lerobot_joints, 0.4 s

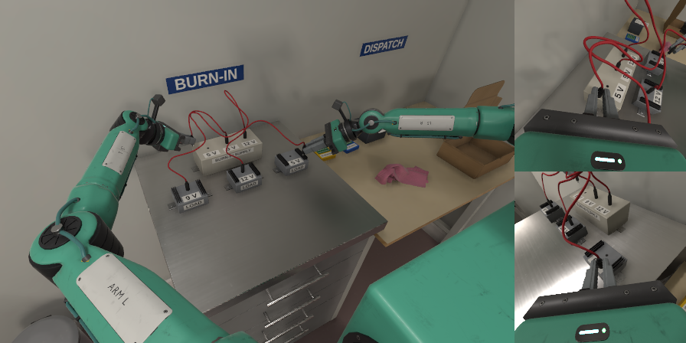R joints 81 58 -95 100 -74 26 -28, 675 -208 87, 47 67 -58, 82 -57 0, 10. L joints 79 27 -80 51 -53 54 -64, 841 128 121, 29 -77 -57, -94 -34 0, 10. Torso joints 672. Base. Camera 90 299 648, 66 -36 -66, -47 -88 2
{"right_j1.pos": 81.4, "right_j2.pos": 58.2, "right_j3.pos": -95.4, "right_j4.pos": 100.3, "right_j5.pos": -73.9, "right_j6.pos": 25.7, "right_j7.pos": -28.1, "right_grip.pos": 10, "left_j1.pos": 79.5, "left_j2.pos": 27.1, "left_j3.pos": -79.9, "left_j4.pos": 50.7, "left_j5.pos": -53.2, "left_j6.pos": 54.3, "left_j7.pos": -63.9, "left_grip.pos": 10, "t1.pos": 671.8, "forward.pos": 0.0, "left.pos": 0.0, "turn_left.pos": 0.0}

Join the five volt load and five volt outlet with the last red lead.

{"right_j1.pos": 80.2, "right_j2.pos": 52.2, "right_j3.pos": -94.7, "right_j4.pos": 94.0, "right_j5.pos": -73.6, "right_j6.pos": 25.5, "right_j7.pos": -28.6, "right_grip.pos": 0, "left_j1.pos": 79.1, "left_j2.pos": 25.1, "left_j3.pos": -81.6, "left_j4.pos": 54.0, "left_j5.pos": -55.8, "left_j6.pos": 49.3, "left_j7.pos": -59.7, "left_grip.pos": 0, "t1.pos": 671.7, "forward.pos": 0.1, "left.pos": 0.0, "turn_left.pos": 0.0}
